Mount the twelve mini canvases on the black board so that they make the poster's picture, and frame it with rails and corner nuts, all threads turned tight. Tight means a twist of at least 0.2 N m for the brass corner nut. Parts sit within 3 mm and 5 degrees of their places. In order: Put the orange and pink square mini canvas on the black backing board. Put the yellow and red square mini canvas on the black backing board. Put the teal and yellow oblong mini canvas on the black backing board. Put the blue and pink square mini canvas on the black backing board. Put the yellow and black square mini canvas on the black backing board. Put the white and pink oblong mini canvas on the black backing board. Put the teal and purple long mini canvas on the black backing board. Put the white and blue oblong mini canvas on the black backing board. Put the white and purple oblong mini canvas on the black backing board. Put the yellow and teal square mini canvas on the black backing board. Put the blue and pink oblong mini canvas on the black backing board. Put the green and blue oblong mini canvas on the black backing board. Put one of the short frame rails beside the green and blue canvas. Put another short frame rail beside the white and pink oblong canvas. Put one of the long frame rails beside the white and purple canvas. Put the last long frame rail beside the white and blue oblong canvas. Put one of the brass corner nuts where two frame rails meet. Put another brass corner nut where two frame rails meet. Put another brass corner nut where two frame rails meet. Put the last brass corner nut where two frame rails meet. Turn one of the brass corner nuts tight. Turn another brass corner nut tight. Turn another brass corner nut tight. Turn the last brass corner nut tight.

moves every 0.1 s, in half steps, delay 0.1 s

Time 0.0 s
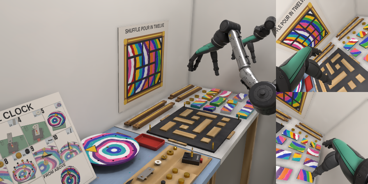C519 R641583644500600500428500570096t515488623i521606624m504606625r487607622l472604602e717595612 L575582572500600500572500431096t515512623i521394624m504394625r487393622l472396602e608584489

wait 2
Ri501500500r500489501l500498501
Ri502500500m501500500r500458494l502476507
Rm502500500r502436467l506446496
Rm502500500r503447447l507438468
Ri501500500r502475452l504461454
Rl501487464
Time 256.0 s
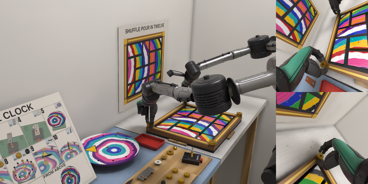C519 R562630615500600505492495600028t514524624i524566625m506568625r490543556l478541551e646558601 L515632544500600503526503404029t515476625i523432625m506433625r490457556l478459551e551566442

R504500500500420500500i500502500r500499505l501497504 L502500500500424498500t500499499r500501504l501501504
R502500500498410500500r500499503l501499505 L502500500500414500500
R502500500498398500500r500500502l500500503e570478528 L500500502498400502500r500502504l500499503
R502498502498402502500r500500502l500500503 L498498502498402502500l500500503
R502498502498414502500r500500502e537474515 L498498502498416502500l500500503
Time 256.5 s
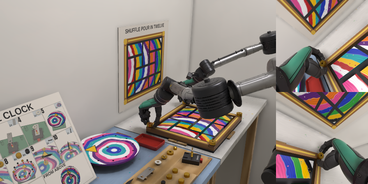C519 R562631615498600504423496564029t515525624i524569625m506569625r490541562l478540557e663554608 L515632544498600502585503448029t515475624i523432625m506431625r490460563l478460556e552570448

R502498502498424500500r500500502l500500502 L498502498498426500500r500500502
R500498502500430500500r500500502 L500502498498432500500e511510561
R500496506500438502500r500500502 L500500498498438500500r500499501l501500501
R500498506500444502500l501500501 L500500500498442500500r500499501
R500498504498444502500r500499501 L500502500498444498500
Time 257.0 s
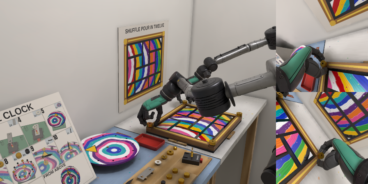C519 R562631615497600502400497506029t515525624i524569625m506569625r490541565l478540559e665551610 L515632544497600501600503506029t515475624i523432625m506431625r490460565l479460559e555573462

R498498502500440500500r500499501e493550491 L500500500498442498500
R498498502500430500500e481568482 L500500500498432500500l500501500
R500500502500420500500e458568473 L500500502498424500500
R502502500498418500500 L500498502498424500500
R500502500500428500500 L500498500498432500500
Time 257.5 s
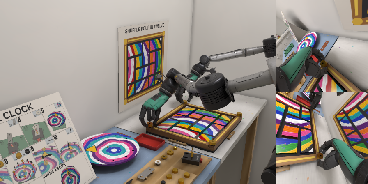C519 R562630615497600499415497448029t515525624i524569625m506569625r490540566l479539560e658564604 L515633544498600499580502560029t515475624i523432625m506431625r490460566l479461559e564572482

R498498500500446500500 L500500498498450500500
R498496500500472500500 L502500498500476500500
hold
hold
L500498500
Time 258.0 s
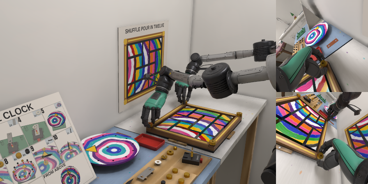C519 R562630615497600497435496424029t515525624i524569625m506569625r490540566l479539560e649565600 L515633544499600498559502581029t515475624i523432625m506431625r490460566l479461559e569570490

R502500500502498500500t500504500i500495500m501495500 Lt500496500i500504500m500504500e496492504
R502500500502496500500 L498500502500498500500
R502500500500494500500t500504500i500495500m500495500 Li500504500m500504500
Rt500504500i500495500m499500500 L500498500500498500500t499497500i500505500m500504500
Ri500495500m500501500 Lt499497500i501500500m500504500
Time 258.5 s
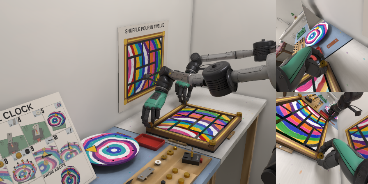C519 R562630615497600498438497422021t515528624i524564626m506565626r490540566l479539560e648565600 L515633544499600498558502581022t516472624i523435625m506434625r490460566l479461559e569568491

Rt500499500 Lt500501500i500501500m500499500
R502500500502514500500t501503499i499498499m500496499l500500499 L500500500500512500500t500497499i500502499m500501499r500500499
R502500500500540500500t501507498i499497498m500494498r500500497l500500497 L500500500500540500500t501493498i499505498m500503498r500500497l500499498
R502500500500564500500t501507499m500495499 L500500498500562500500t500496499i500503499m500502499l501500497e448518416
R502498500500574502500t501507499i499496499r500500497 L502500498500570500500t500495499i500503499m500503499r500500497
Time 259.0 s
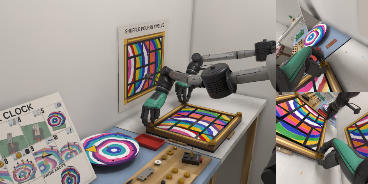C519 R562631615497600499425497434019t515530624i524562625m506566625r490540564l479539558e657565604 L514633544498600498571502570020t516470624i524436625m506435625r490460564l479461558e563571482

R502498500500572502500t501507498i499495499m500495498r500500497l501500498 L504500498500568500500t500494499r500500497l501499498
R502500500500570502500t501508498m500494498r500500497l501501498e544470522 L504500498500568500500r500500497l500500498
R500500500500570500500t501508497i499494498m500493497l501501498 L502500498500566500500i499504499m500503499r500500497l500500498
R502498500500568500500r500500497l500500498 L500500500500564500500r500500497l500500498e475490432
R502498500500566502500l500500498e516492505 L500500500502564500500t499494498m500504499l500499498
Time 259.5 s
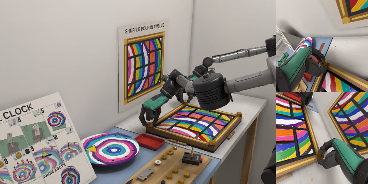C519 R562631615497600501400497491018t515531624i524562625m507566625r491540560l479540555e668558609 L515633544497600499598503517019t516469624i524436625m506436625r490460560l479461555e555571463

R502498500500566502500t501508498r500501497l500500498 L502500500502564498500t499492498i499505499r500499497l500499498
R502500498500570500500 L502500498500566498500l500499498
R500498500500584500500m499493498l500501498 L502500498500578500500e487482437
R498498500502596500500 L500500498502592500500r499499499l500499499
R498498500502600500500r499501499 L500500498502594498500
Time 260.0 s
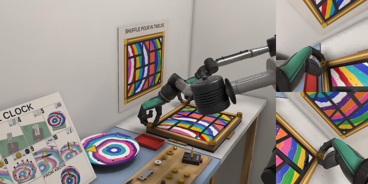C519 R562631615497600503416496554018t515531624i524562625m506565625r491541557l479541552e666562608 L515633544497600501589503455018t516469624i524436625m506436625r490459557l478459552e551567447

R498498500502594500500e438520477 L500502498502590498500
R500498500500590500500 L500500498502584498500r500498499
R500498500500584500500m500494498r500502499l500501499 L500500500502578500500
R500498500500578498500 L500500500500574500500
R500498500500574498500e431510460 L498498500500572500500
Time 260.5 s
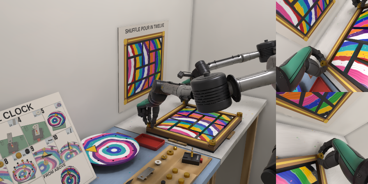C519 R562630615498600504480496598018t515530624i524562625m506565625r490542556l478542551e650567600 L515633544499600503535503406018t515469624i524437625m506436625r490457556l478459551e550564443

R500498500500578498500 L498500500500578500500
R500498502502584500500 L498498502502582500500
R500498500500584500500 L500498502502582500500
R500498500500574500500 L500498502502574500500
R500498500500558500500 L500498502502558500500
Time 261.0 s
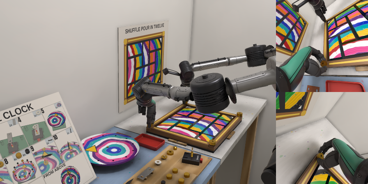C519 R562630615501600504548496587018t515530624i524561625m506565625r490543556l478542551e632569586 L514633544501600503468503405018t516470624i524437625m506436625r490457556l478459551e552568458

R500498498500532500500 L502498502500532500500
R500498498
hold
Lt498491497
Rt500506499i499497499m500497499 L502496500t498494498i499503499m500502499
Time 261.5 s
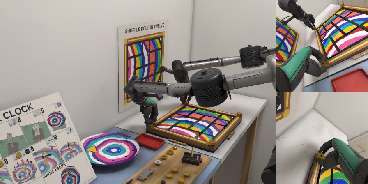C519 R562630615502600503565496576018t515530624i524562625m506565625r490543556l478542551e628569582 L514633544502600503450504414018t516470624i524437625m506437625r490457556l478459551e554567465

R498498498500494500500t500501500i500499500m500499500 L502496498t500499500i500501500m500501500
R498498500500480500500t500499500i500501500m500501500 L502496496496488502500t500501500i500499500m500499500
R500498500500450500500t500498500i500501500m500501500e544500548 L500496496496454502500t500501500i500498500m500498500e483496432
R500498498500422500500t500498500i500502500m500502500 L502498496496424502500t500502500i500497500m500498500
R504498496500412500500t500497500i500503500m500502500 L502500494500414500500i500497500m500497500
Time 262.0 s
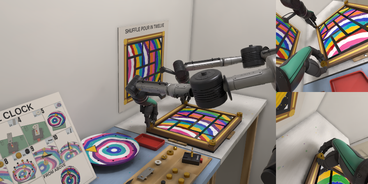C519 R562630615501600504546496588021t515529624i524563625m506566626r490543556l478542551e636569590 L514632544501600501468501405022t516472624i524435625m506435625r490457556l478459551e551567454

R504500496500418500500t500497500i500504500m500503500 L504500496502418500500t500503500i500498500m500497500
R502500498500422500500i500504500r500499502l500499501e568486550 L502502498500424500500
R500500500500424500500l500499502 L502502500500426502500
R502498500500426500500t500499500i500502500r500499504l500499503 L500500500500428502500
R502500500500428500500r500499503l501497504 L500498500502428502500m500501499
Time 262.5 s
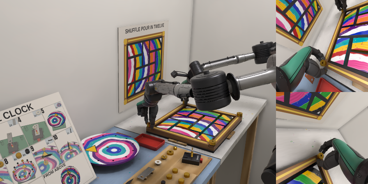C519 R562630615499600505477495597028t515526624i524568625m506569626r490542558l478541552e653566602 L515633543499600501536501407028t516475624i524432625m506431625r490457556l478459551e550562443

R502500500498420500500r500498506l501498505e564480529 L500498500502420502500
R502500500498406500500r500499505l500500503 L500498502502406502500m500501500
R502498502498400502500t500499500r500499505l500500503 L498496502502400502500
R504500502498406502500r500500502e543468519 L500498502500408502500
R502498504500418502500r500500502l501499502 L500500502500418502500
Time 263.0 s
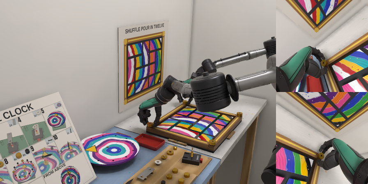C519 R562631615498600503415496553029t515525624i524569625m506569626r490540565l478539557e667560608 L514632543498600501590503457028t516475624i524432625m506432625r490457556l478459551e551567450

R500496504500426502500 L500502502498424500500m500499500r500502503l500501502e513512567
R500496504500430500500l500500501 L500500500498430500500i500499500r500503504l501502505
R500496506498434500500 L502498500498434500500t499501500r500502507l500501504
R498498504498436500500 L504500500498436500500
R498498504500430500500e471538486 L502498502498430500500r500501503l500500502
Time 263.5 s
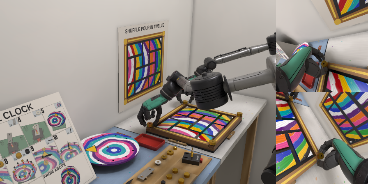C519 R563631615498600501400498491030t515524624i524569625m506569626r490540566l478539559e667559609 L515632543497600500598503519029t516475624i524431625m506431625r490460561l478460555e555570466

R498498502500418500500e456554474 L500500502500422500500r500500502
R500500502498412502500 L500500502500418500500r500500502
R500502500498420502500 L500500502500424498500r500500502l500500502
R500500500500436500500 L502500502498440498500r500500502e551474588
R500498500502462500500 L502500500498464500500
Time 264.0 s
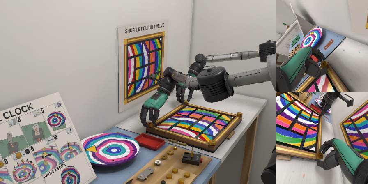C519 R562630615497600498429496430030t515524624i524569625m506569626r490540566l478539559e651567601 L514632544499600498566502575029t515476624i524431625m506431625r490460565l478460558e566568489

Ll501500501
hold
hold
R502500500500498498500t500502500i500497500m500496499 L500500500500500500500t500498500i500503500m500502500
R502500500500494500500t500504500i500495500m500494499 L500502500500498500500t500496500i500505500m500504500
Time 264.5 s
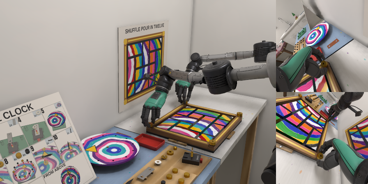C519 R562630615497600498437497422030t515524624i524569625m506569626r490540566l478539559e649567600 L515632544498600497558503581029t515476624i524431625m506431625r490460566l479460559e569567492

Ri500495500 Li500505500
Rt500504500i500495500m500495500 L500500500t500496500i500506500m500504500e500492502
Rt500503500i500495500m500501500 Lt500497500i500506500m500504500
R502500500500504498500t500503500i499494500 L500498500500504500500t500497500i499501500m500504500
R502500500500526498500t500501499i499499499m500498499 L500500500500526500500i499502499m500501499
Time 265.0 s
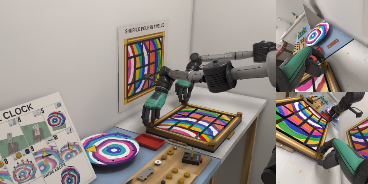C519 R563630615497600498439497421020t515529624i524562626m506565626r490540566l478539559e648566600 L515633544498600497557503582020t515472624i525438626m506436625r490460566l479460559e568566492

R502500500500552500500t501505499i499497499m500495499r500500498l501501499 L500500500500552500500t501493498i499503498m500502498r500500498l500500499
R502500500500566502500t501508498i499496498m500494499r500500497l501501497 L500500498500566500500t501491497i499505498m500503498r500500497l500500497
R502498500500570502500t501509498 L502502496500570500500t500490497m500504499
R502500500500574500500t501509498i499494498m500494498r500500497 L502502496500572500500i499505499r500500497
R502500500500576500500r500500497l500500498 L502500494500576498500m500504499r500500497l501499498
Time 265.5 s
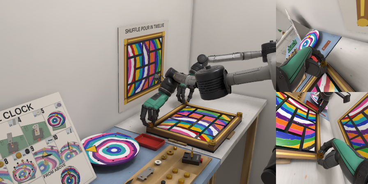C519 R563631615497600500409497458018t515530624i524562625m506565626r490540563l479540557e665566606 L514633544497600499589504546018t517470624i524438625m506437625r490460563l479460556e557568473

R502500498500576502500l500500498 L500502494500576498500t498491498l501499498
R502500498500574502500r500500497l500500498e528496506 L500502494500574500500i499506498r500500497l501499498
R500500498500572502500r500500497l500501498e518522495 L500502494498572500500l500500498
R500500498500576500500e507538489 L498502496498578498500t497491497r500499497l500500498
R500500498502588500500r500501497l500501498 L498504494500588498500e485478431
